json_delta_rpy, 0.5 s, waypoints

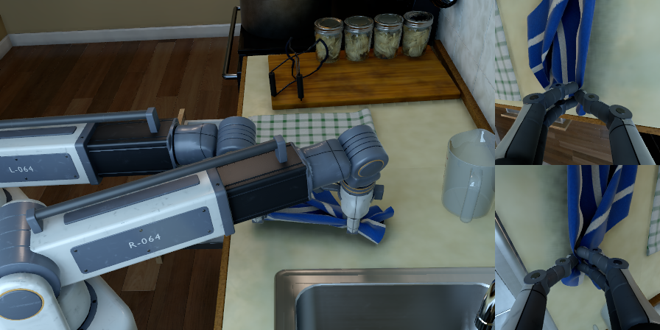R 591 -343 970, 28 23 -93, 75 55 36, 0, tips 0 -7 146, 12 7 148, -12 6 147. L 491 -198 972, 34 14 -93, -75 -56 -36, 0, tips 0 4 143, 12 -7 146, -12 -6 145. Camera -27 -782 1693, 50 61 -61, 73 -68 -7

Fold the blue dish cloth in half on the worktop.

{"right": {"position": {"x": -31.3, "y": -31.4, "z": -31.0}, "rotation": {"roll": 1.7, "pitch": -2.1, "yaw": -0.5}, "thumb": {"thumb_x": 0.0, "thumb_y": 16.7, "thumb_z": -8.5}, "index": {"index_x": 0.0, "index_y": -14.1, "index_z": -6.2}, "middle": {"middle_x": 0.0, "middle_y": -12.7, "middle_z": -6.1}}, "left": {"position": {"x": -33.0, "y": -32.8, "z": -33.1}, "rotation": {"roll": 1.7, "pitch": -2.1, "yaw": 0.0}, "thumb": {"thumb_x": 0.0, "thumb_y": -8.3, "thumb_z": -4.1}, "index": {"index_x": 0.0, "index_y": 8.8, "index_z": -3.9}, "middle": {"middle_x": 0.0, "middle_y": 6.0, "middle_z": -2.4}}}
